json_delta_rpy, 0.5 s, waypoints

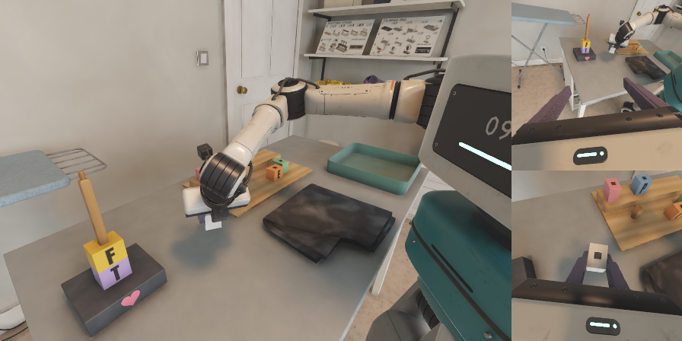R 522 -262 869, 23 -60 -76, -93 -36 0, 40. L 420 324 1052, 29 -82 -50, -80 -49 33, 128. Base. Camera 404 257 1254, 1 -90 -44, -100 -2 2

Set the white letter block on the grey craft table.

{"right": {"position": {"x": -0.9, "y": 2.9, "z": -14.7}, "rotation": {"roll": 0.2, "pitch": 0.0, "yaw": 0.1}, "grip": 0.20}, "left": {"position": {"x": -0.1, "y": -0.1, "z": -0.2}}, "base": {"forward": -0.1, "left": 0.0, "turn_left": 0.0}}
